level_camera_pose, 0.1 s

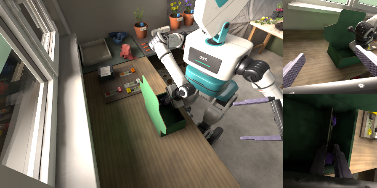R 66 759 620, -40 81 42, -29 -55 79, 18. L 348 564 340, -94 31 16, 4 -35 93, 128. Base. Camera 818, -7 73 68, 100 10 0
R516690405460581542471445579018 L587641335406531516504465593128 B500500500

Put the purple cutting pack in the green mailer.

R516694405461582542471445578036
